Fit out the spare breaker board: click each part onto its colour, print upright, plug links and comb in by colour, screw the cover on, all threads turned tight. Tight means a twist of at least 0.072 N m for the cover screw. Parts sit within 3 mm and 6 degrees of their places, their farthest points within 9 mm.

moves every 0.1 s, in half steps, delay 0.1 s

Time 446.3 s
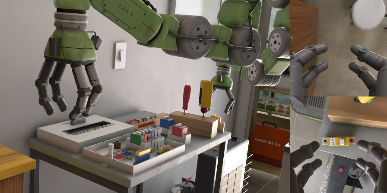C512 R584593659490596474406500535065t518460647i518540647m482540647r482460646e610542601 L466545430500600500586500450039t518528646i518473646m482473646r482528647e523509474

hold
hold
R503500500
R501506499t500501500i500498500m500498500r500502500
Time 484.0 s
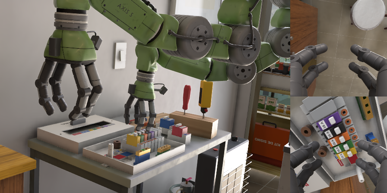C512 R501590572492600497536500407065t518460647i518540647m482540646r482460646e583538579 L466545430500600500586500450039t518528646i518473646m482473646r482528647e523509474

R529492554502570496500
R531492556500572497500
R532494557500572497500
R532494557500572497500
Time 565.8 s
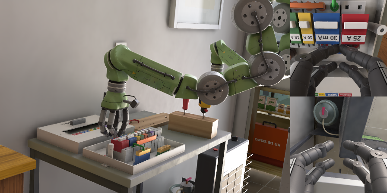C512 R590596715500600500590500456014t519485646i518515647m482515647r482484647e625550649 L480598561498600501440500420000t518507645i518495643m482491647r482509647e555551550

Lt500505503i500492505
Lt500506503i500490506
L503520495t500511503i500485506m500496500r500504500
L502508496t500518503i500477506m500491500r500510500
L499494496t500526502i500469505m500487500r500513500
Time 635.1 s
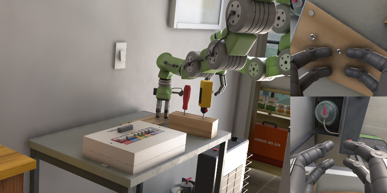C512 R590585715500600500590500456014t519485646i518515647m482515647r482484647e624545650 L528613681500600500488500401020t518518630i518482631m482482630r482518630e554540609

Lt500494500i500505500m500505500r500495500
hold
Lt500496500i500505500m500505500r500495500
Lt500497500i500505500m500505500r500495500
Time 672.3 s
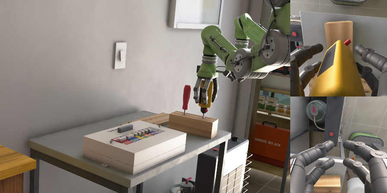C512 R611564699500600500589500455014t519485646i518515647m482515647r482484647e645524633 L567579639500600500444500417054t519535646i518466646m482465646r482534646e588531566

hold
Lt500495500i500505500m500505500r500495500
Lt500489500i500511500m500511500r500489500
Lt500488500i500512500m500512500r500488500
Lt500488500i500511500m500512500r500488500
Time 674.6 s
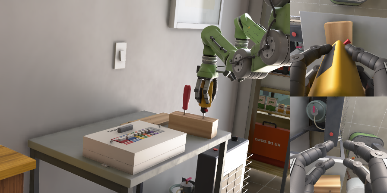C512 R611564699500600500589500455014t519485646i518515647m482515647r482484647e645524633 L567579639501600500444500417019t520517645i518482645m482482645r482518645e588531566

L500468497
L500450497
L502436496
L502432496
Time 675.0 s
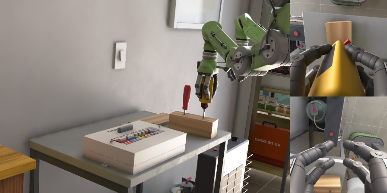C512 R611564699500600500589500455014t519485646i518515647m482515647r482484647e645524633 L567571639500600500444501417019t520517645i518482645m482482645r482518645e588527567

L497438494
L484454479
Re499502501 L468472459e494478473
L452488441
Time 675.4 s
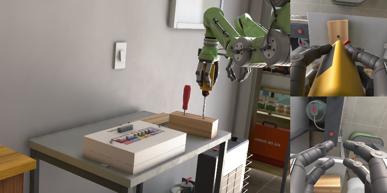C512 R612564699500600500589500455014t519485646i518515647m482515647r482484647e645524633 L565561636500600501444501417019t520517645i518482645m482482645r482518645e587521564

L443496430501500501500
L439500426
L436500423
L436500423
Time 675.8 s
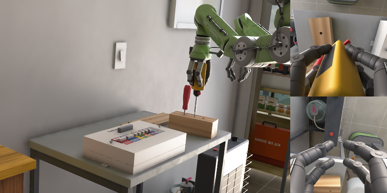C512 R611564699500600500589500455014t519485646i518515647m482515647r482484647e645524633 L552560622500600502444501417019t520517645i518482645m482482645r482518645e586521554

L436500423t498472485i501541474m501541474r501459473
L438500424500500500500
L436498423i501541474m501541474r501459473e493508474
L435498421i501541474m501541474r501459473e491510478
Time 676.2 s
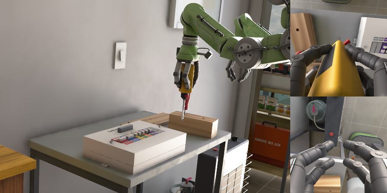C512 R611564699500600500589500455014t519485646i518515647m482515647r482484647e645524633 L539560606501600502444502417019t519517645i518482645m482482645r482518645e585522547

L435496424i501541474m501541474r501459473e488506481
L435492424500498503500i501541474m501541474r501459473e485496484
L435492424i501541474m501541474r501459473
L436492426500500500500i501541474m501541474r501459473
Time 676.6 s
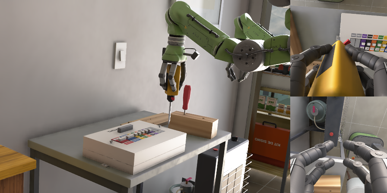C512 R611564699500600500589500455014t519485646i518515647m482515647r482484647e645524633 L524560590500600503445502417019t519517645i518482645m482482645r482518645e582522543

L436490426i501541474m501541474r501459473
L436488426i501541474m501541474r501459473
L436486426500500503500i501541474m501541474r501459473
L436486426i501541474m501541474r501459473
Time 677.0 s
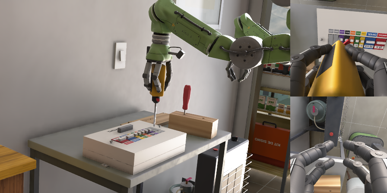C512 R611564699500600500589500455014t519485646i518515647m482515647r482484647e645524633 L510558574501600503445503417019t519517645i518482645m482482645r482518645e576519541

L436486426i501541474m501541474r501459473
L436486426i501541474m501541474r501459473
L435486427i501541474m501541474r501459473
L436486428i501541474m501541474r501459473
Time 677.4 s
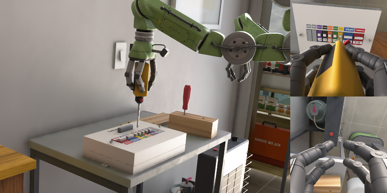C512 R611564699500600500589500455014t519485646i518515647m482515647r482484647e645524633 L496556558500600503445503417019t519517645i518482645m482482645r482518645e566516538

L440488430501500501500i502541474m502541474r502459473
L446494436i502541474m502541474r502459473
L454500445i502541474m502541474r502459473
L470508463i502541474m502541474r502459473
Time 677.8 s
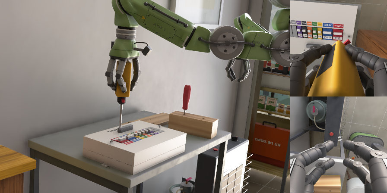C512 R611564699500600500589500455014t519485646i518515647m482515647r482484647e645524633 L483555544500600504445504417019t519517645i518482645m482482645r482518645e556513534

L487514482i502541474m502541474r502459473
L497510494i502541474m502541474r502459473
Li502541474m502541474r502459473
Li502541474m502541474r502459473
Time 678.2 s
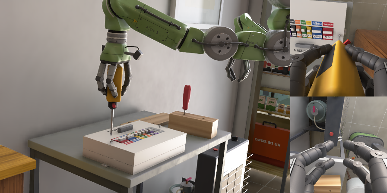C512 R611564699500600500589500455014t519485646i518515647m482515647r482484647e645524633 L480558540500600504445503417019t519517645i518482645m482482645r482518645e555515533

Li502541474m502541474r502459473
Lt498473485i502541474m502541474r502459473
Li502541474m502541474r502459473
Li502541474m502541474r502459473
Li502541474m502541474r502459473
Li502541474m502541474r502459473
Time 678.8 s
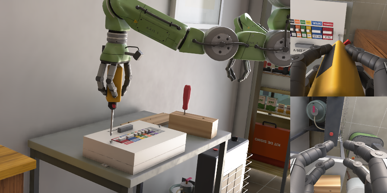C512 R611564699500600500589500455014t519485646i518515647m482515647r482484647e645524633 L480558540500600504445503417019t519517645i518482645m482482645r482518645e555515533

Li502541473m502541474r502459473
L504496502i502541473m502541474r502459473
L505498503i502541473m502541474r502459473
Li502541474m502541474r502459473
Li502541474m502541474r502459473
Li502541474m502541474r502459473
Li502541473m502541474r502459473
L503500497i502541473m502541474r502459473
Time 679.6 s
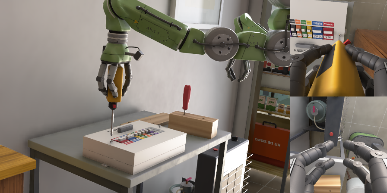C512 R611564699500600500589500455014t519485646i518515647m482515647r482484647e645524633 L480558541500600504445503417019t519517645i518482645m482482645r482518645e555515534

L504506496i502541473m502541474r502459473
L504510496i502541474m502541474r502459473
L503510497i502541474m502541474r502459473
L503506500i502541474m502541474r502459473
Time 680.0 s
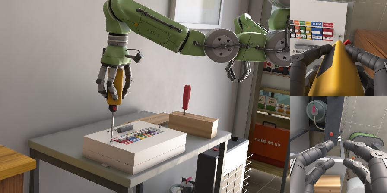C512 R611564699500600500589500455014t519485646i518515647m482515647r482484647e645524633 L480560540500600504445503417019t519517645i518482645m482482645r482518645e555517533

L503504500t499473486i502541474m502541474r502459473
L503502500i502541474m502541474r502459473
L503502500i502541474m502541474r502459473
L503502500i502541474m502541475r502458473
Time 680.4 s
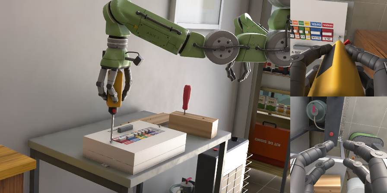C512 R611564699500600500589500455014t519485646i518515647m482515647r482484647e645524633 L480562540500600504445503417019t519517645i518482645m482482645r482518645e555517533

L503502497i502541474m502541475r502458473
L504502499i502541474m502541474r502458473
L503502500i502541474m502541474r502458473
Li502541474m502541475r502458473
